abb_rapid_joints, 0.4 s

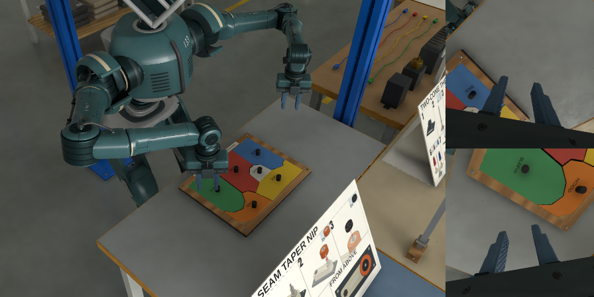R joints 106 44 -107 111 -81 80 -69, 422 -168 141, 0 1 -100, 72 69 0, 35. L joints 80 68 -76 120 89 -96 0, 385 292 142, 0 0 -100, 77 64 0, 36. Torso joints 381. Base. Camera 975 -751 1072, -47 54 -70, 75 66 2
T_ROB_R: MoveAbsJ [106.2,43.8,-107.3,111.4,-81.0,80.1,-68.9], vmax, fine, tool0;
T_ROB_R: g_MoveTo 35.5;
T_ROB_L: MoveAbsJ [79.9,68.4,-75.6,119.8,89.0,-96.2,0.3], vmax, fine, tool0;
T_ROB_L: g_MoveTo 35.7;
Set_torso [381.2];
Set_base [0.0,0.0,0.0];

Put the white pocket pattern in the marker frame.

T_ROB_R: MoveAbsJ [106.3,45.3,-107.4,111.8,-81.2,80.5,-69.9], vmax, fine, tool0;
Set_base [-0.2,-0.2,0.0];
